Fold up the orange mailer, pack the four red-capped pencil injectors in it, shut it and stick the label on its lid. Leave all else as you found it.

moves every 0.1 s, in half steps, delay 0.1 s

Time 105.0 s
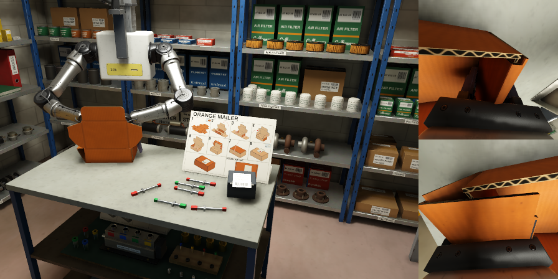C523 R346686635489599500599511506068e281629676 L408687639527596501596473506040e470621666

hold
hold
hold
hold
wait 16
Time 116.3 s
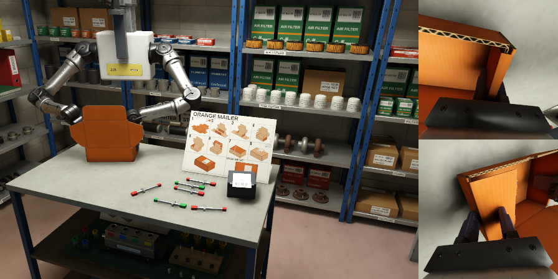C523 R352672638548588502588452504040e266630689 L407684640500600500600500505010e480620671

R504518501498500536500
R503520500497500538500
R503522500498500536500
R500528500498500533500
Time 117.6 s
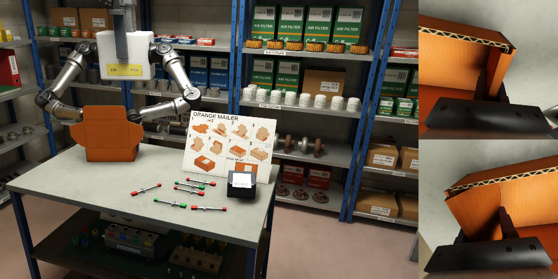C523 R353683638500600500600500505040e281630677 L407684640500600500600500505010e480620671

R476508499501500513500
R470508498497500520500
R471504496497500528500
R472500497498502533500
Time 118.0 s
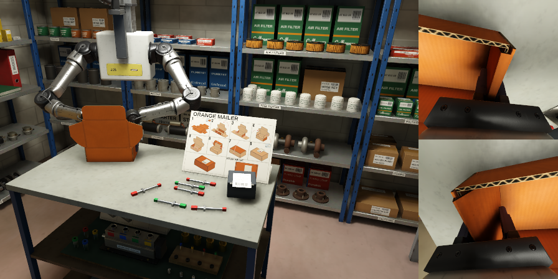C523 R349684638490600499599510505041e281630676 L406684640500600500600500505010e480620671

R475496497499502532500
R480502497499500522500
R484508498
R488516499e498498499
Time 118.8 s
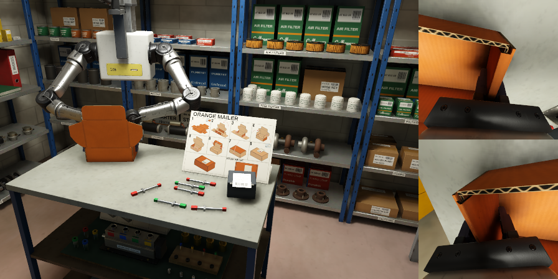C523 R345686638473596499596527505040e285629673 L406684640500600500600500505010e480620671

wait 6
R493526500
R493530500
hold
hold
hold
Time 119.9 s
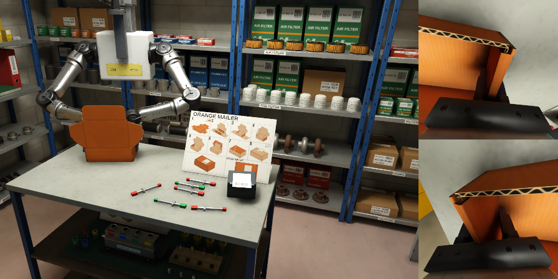C523 R345686638473596498596527505040e285629673 L406684640500600500600500505010e480620671

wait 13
R493530500
hold
hold
hold
hold
hold
hold
hold
hold
hold
hold
hold
R492530501
hold
hold
hold
hold
hold
R492514501502502494500
R494498501503502482500
R497492500502502477500
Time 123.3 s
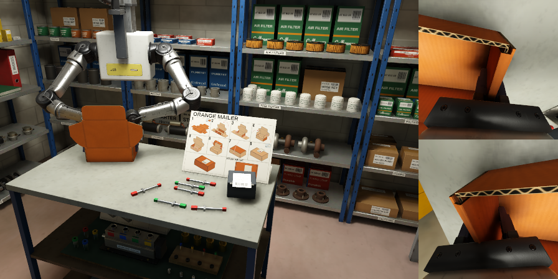C523 R346686638475597499597525505040e285629674 L406684640500600500600500505010e480621671

R506494502502500474500
R522494501500500473500
R524496501502500474500
R516498499502500484500
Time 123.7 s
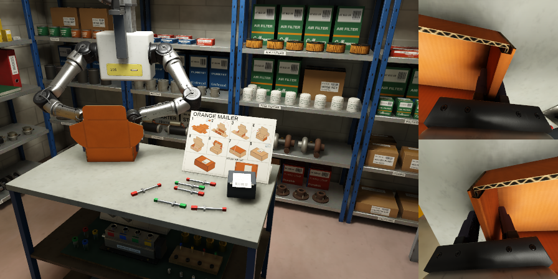C523 R348684638495600500600505505040e279630678 L407684640500600500600500505010e480620671

hold
hold
hold
hold
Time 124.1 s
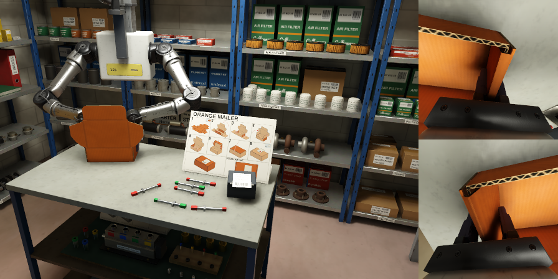C523 R349684638500600501600500505040e279630678 L407684640500600500600500505010e480620671

hold
R499504502
hold
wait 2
R490500500499500514500
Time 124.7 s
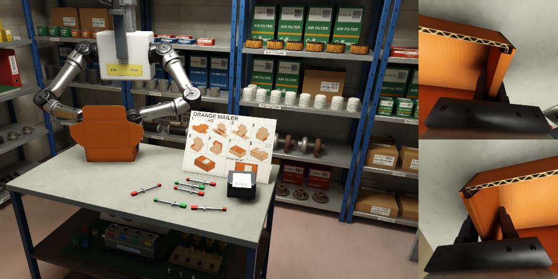C523 R349684638500600500600500505040e279630678 L407684640500600500600500505010e480620671

R483500500498500530500
R480498497497500538500
R480496497498500536500e526486474
R478496499499502524500
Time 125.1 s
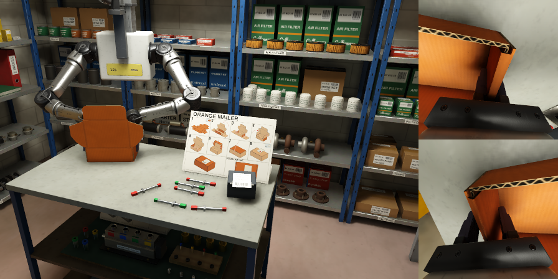C523 R346684638479598499598521505040e282629675 L406684640500600500600500505010e480620671

R480498497
R483502500500500503500
hold
hold
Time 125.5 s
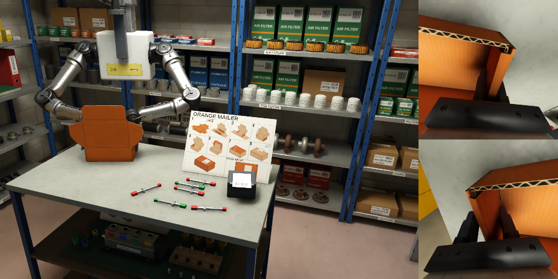C523 R344683638473596499596527505042e283627673 L405684640500600500600500505010e479620671

hold
R491510499
R488516499
R488520499
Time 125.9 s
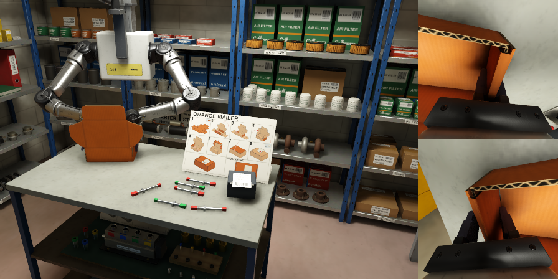C523 R344684638474596499596526505042e283628673 L405684640500600500600500505010e479620671

R487524501
R487526501
R484528501
R484528501
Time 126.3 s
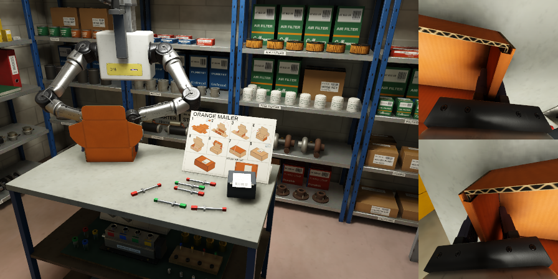C523 R344686638474597499596526505041e284628674 L405684640500600500600500505010e479620671

R484526501
hold
hold
hold
hold
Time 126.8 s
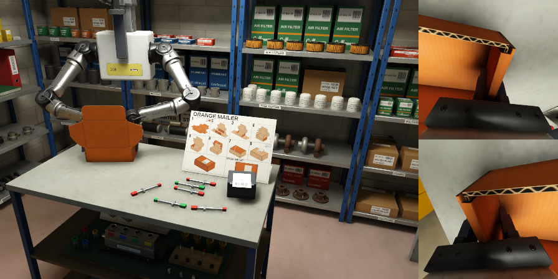C523 R344686638474597499596526505041e284628674 L406684640500600500600500505010e479620671

hold
hold
hold
R486528502
hold
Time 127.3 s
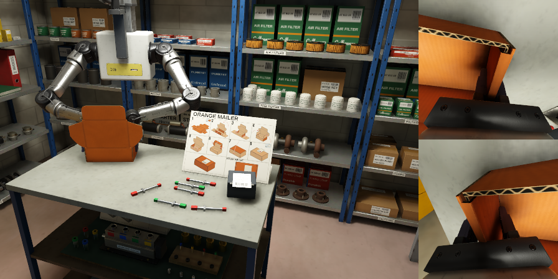C523 R344686638474597499596526505041e284629674 L406684640500600500600500505010e479620671

R486528502
hold
hold
hold
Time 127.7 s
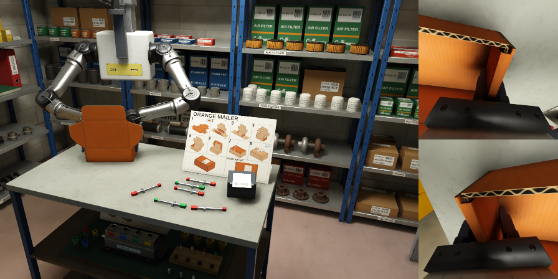C523 R344686638474597499596526505041e284629674 L406684640500600500600500505010e479620671

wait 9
R492512501501502498500 L508498499500500500531
R499496502501502491500
R508490503500500483500
R518490503502500474500 L503500502
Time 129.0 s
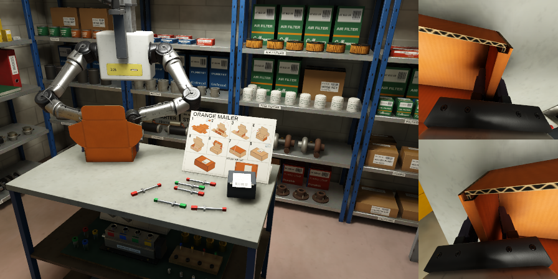C523 R344685638478598499598522504040e283629675 L406684640501600500600499505018e480620671

R524494501502500470500 L496502502
R523498499501500471500 L494504501
R514500501500500480500 L494504501500502500500
R506500502
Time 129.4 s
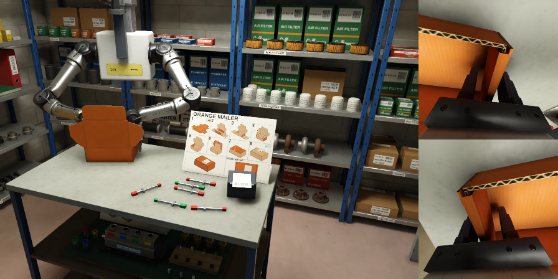C523 R349684638498600500600502505040e279630678 L406684640500600500600500505041e480620671

hold
hold
R498458499 L498458499500500500488
R494414501e483466480 L498414499
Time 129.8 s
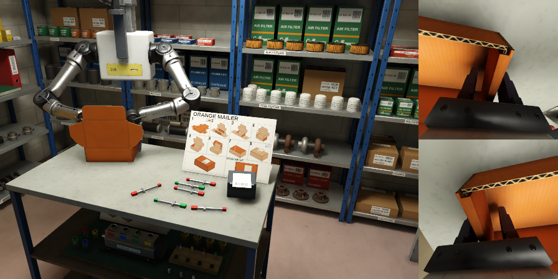C523 R349681638500600500600500505040e278629678 L406681641500600500600500504041e480619670

R487394498500498500500e475456477 L504394498500504500500
R480398503500494500500e470456483 L513400502500508500500
R465408517502484501500 L532408514500520500500
R449414525502474501500 L549416521501530498500
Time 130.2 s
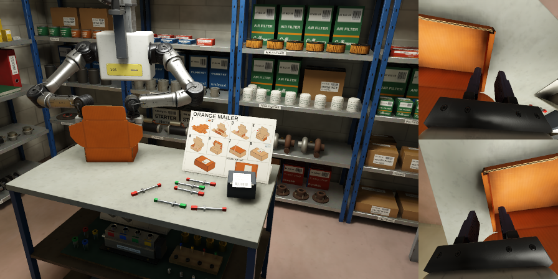C523 R346662639500600500600500508040e273622675 L407662641500600500600500499029e483612668

R440418528500468500500 L559418524503536500500e560440517
R439418530500466500500 L561418522502536501500e562438523
R439418530502468501500 L562418523500536500500e560440529
R439420530502468501500 L561420525501536498500
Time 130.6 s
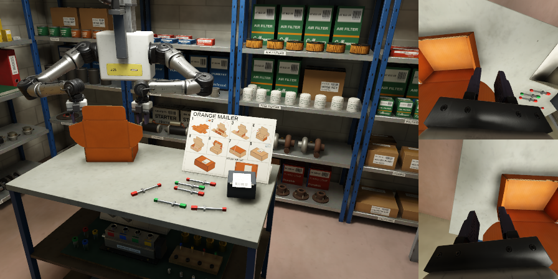C523 R334644645500600499595500530040e261612677 L420644645500600500597500474029e496600671

R439418530502468501500 L562418523501538498500
R437418528500468500500e443430530 L561418522500538500500
R439418530501468498500e441420536 L562418523502536501500
R439418530503468500500e449428539 L561418525503536500500
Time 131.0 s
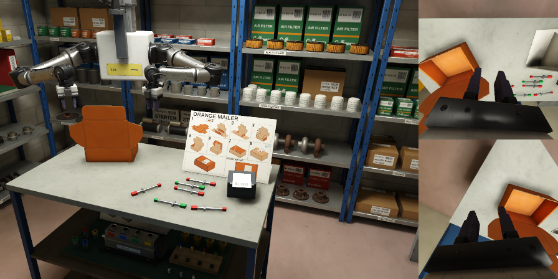C523 R319625652500600500584500554040e246594685 L434625651500600500584500446029e510586682

R439418530502468501500 L561418522501536498500
R444424526500470500500 L557424520500534500500
R464452516500480500500 L537454514500522500500
R485484507 L512484507
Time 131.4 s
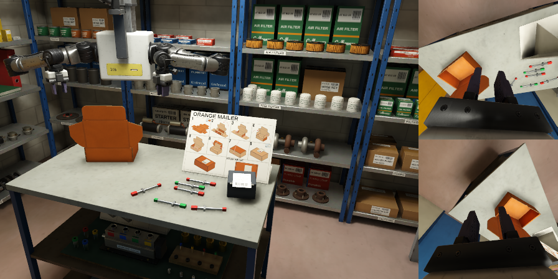C523 R309610657500600500572500569040e239586693 L445610655500600500571500429029e517579690

hold
hold
hold
hold
R501500498
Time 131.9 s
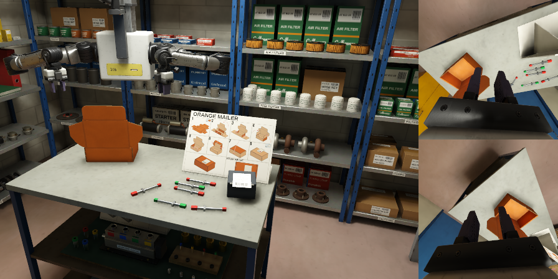C523 R308610657500600500571500570040e238584694 L445610656500600500570500428029e518578691

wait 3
B500502498
B502507493
R503500500 B505515484
B507523475
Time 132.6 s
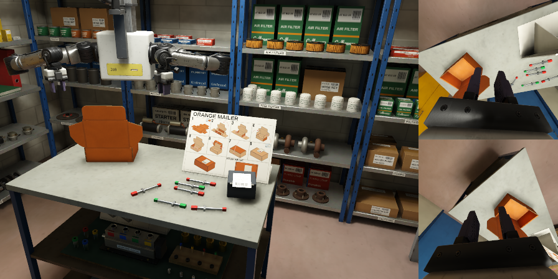C523 R308610658500600500572500569040e239584695 L445610655500600500569500428029e518578690

B509531467
B510539460
B511546453
B511552447
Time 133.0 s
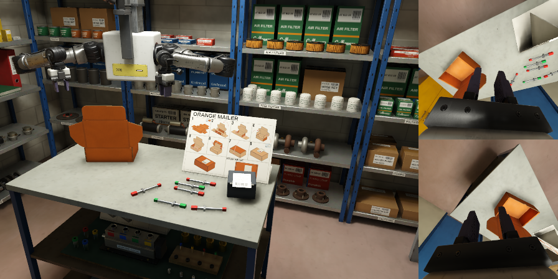C523 R313610661500600500579500561040e250584707 L449610643500600500561500421029e527578667

B509558442
B508564438
B506568434
B502570432
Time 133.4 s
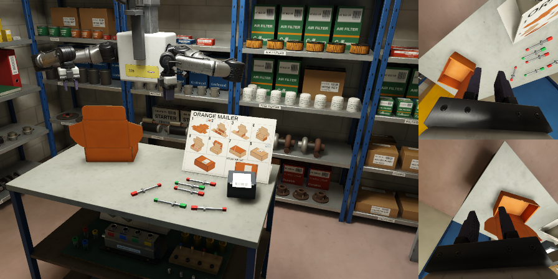C523 R323610667500600500587500549040e265584721 L455610630500600500548500412029e534578645

B499571431
B496571431
B491570432
R500500500 B488567434
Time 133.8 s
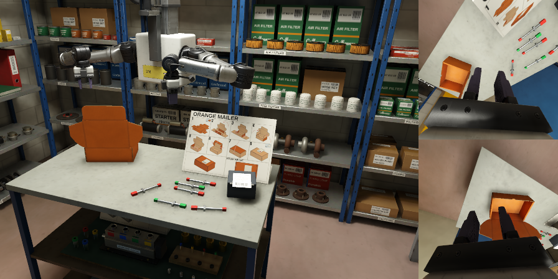C523 R339610678500600500595500530040e294584742 L461610614500600500529500404029e541578613

B486563437
B484557441
B484551447
B484544453
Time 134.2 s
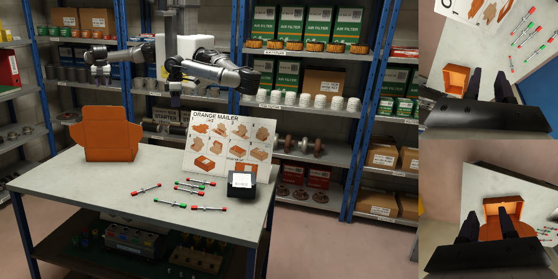C523 R358610689500600500599500511040e325584761 L466610604500600500511500401029e545578588

B484537460
B486529467
B490522475
B493514483
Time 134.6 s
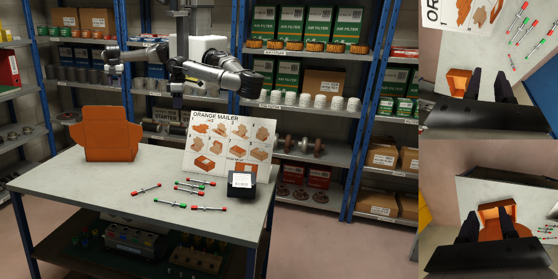C523 R373610698500600500600500499040e348584773 L469610600500600500499500400029e545578574

B496506492
hold
hold
hold
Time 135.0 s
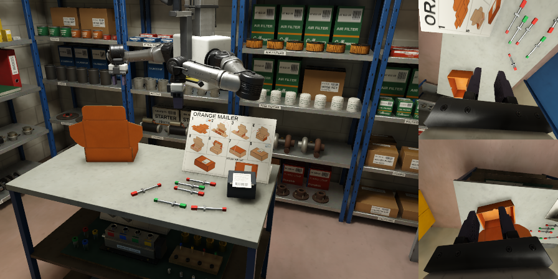C523 R376610700500600500600500496040e354584776 L469610599500600500496500400029e544578571

hold
hold
hold
L483534475500486500500
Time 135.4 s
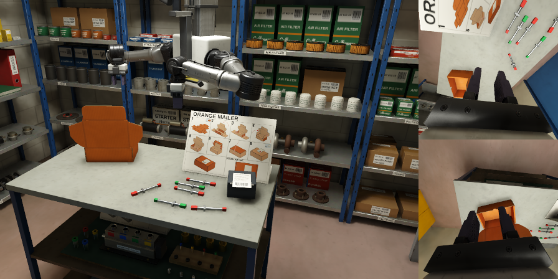C523 R376610700500600500600500496040e354584776 L469610599500600500496500400029e544578571

L467568451500474500500
L458582439500468500500
L459582438500468500500
L459582438500468500500
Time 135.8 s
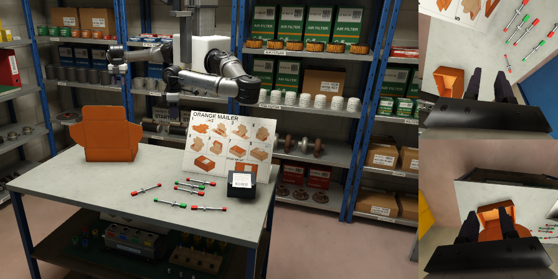C523 R376610700500600500600500496040e354584776 L463621591500600500511500401029e542582571

L459584438499468502500
L458582439499468502500
L459582438499466502500
L459582438499466502500e459530502
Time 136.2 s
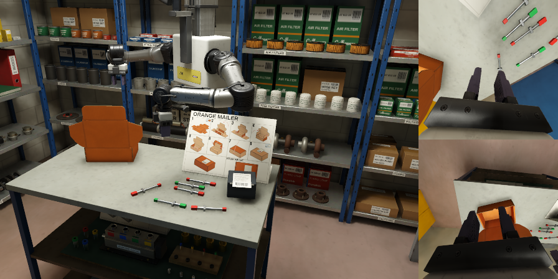C523 R376610700500600500600500496040e354584776 L453640577500600501536500407029e534592572

L458582439499466502500
L458582439499468502500
L463578443500470500500
L477550463500480500500
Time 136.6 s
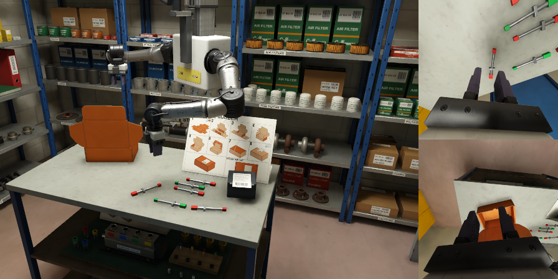C523 R376610700500600500600500496040e354584776 L446655565500600500555500416029e526597572

L491518486
hold
hold
hold
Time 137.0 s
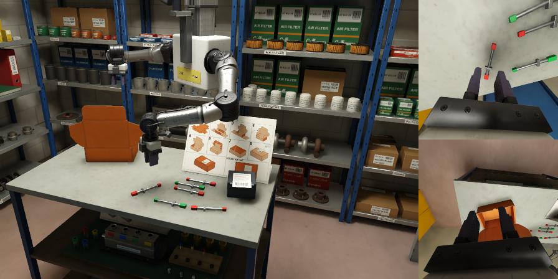C523 R376610700500600500600500496040e354584776 L443662561500600501562500422029e522600573

hold
hold
L497498500
hold
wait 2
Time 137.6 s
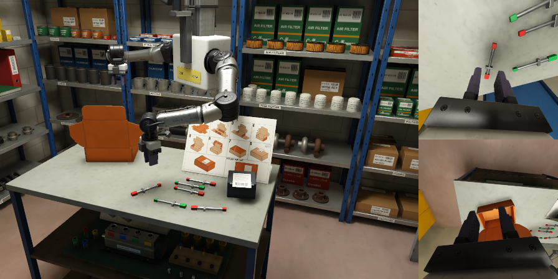C523 R376610700500600500600500496040e354584776 L442661561500600500562500422029e522600573

L495538489
L489574477
L487592478
L488588479
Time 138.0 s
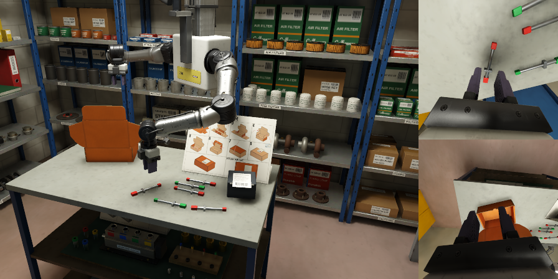C523 R376610700500600500600500496040e354584776 L441671558500600501562501422029e519604574

L493584485e468532516
L498576493
L498554499
L500530500
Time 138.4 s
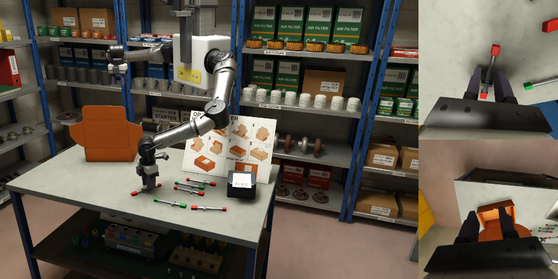C523 R376610700500600500600500496040e354584776 L440688555500600501562501422029e512611578

L500510500
hold
L500500500
hold
L500500500500502500478
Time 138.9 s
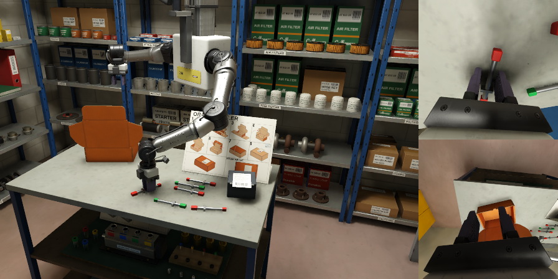C523 R376610700500600500600500496040e354584776 L440691555500600500562500422029e511613579

hold
L500500500
hold
hold
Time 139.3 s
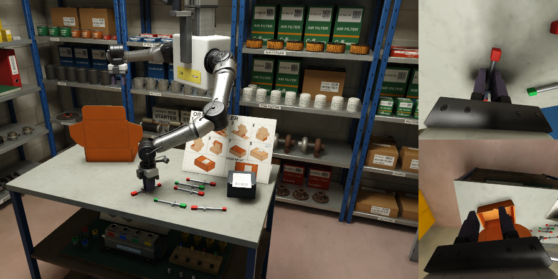C523 R376610700500600500600500496040e354584776 L440691555500600500561500421010e511613579

hold
L500492500
L500454500500500500497
L500412500
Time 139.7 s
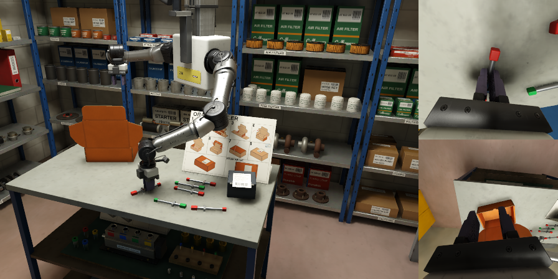C523 R376610700500600500600500496040e354584776 L440689556500600501561500421009e511613579

L500388497497500500500
L500386497e522448477
L498388499496506499500e518444479
L500388500494510498500
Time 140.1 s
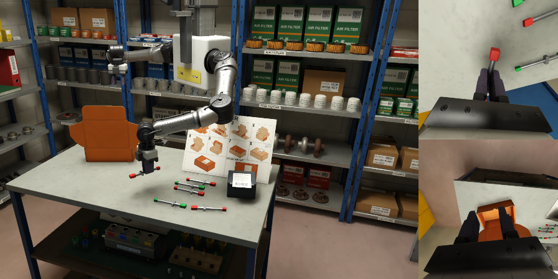C523 R376610700500600500600500496040e354584776 L440667555500600499561499421009e517604575

L499394504494512498500
L499402512494512498500
L497420528493510500500
L496438546493510500500
